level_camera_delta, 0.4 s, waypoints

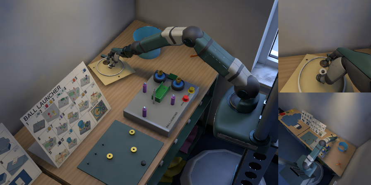R -162 1363 1475, -50 84 -20, -38 0 93, 24, tips 15 20 124, 15 73 125, 6 44 73. Base. Camera 2249, 0 74 68, 100 0 0

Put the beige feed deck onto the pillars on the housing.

R500489500500499499501t500500500i500500500m500500500 B501500500
